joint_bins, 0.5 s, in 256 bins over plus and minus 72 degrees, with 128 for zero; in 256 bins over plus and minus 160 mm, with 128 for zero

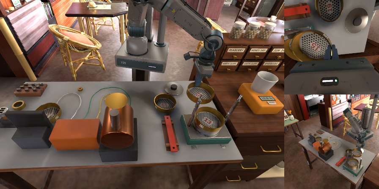R joints -9 45 59 100 -44 62 -19, 396 390 174, 0 -1 -100, -98 -22 1, 2. Torso joints 560. Base. Camera 1046 225 659, -71 -12 -69, -20 98 3

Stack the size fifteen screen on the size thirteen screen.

117 146 122 91 123 143 111 1 128 128 128 128
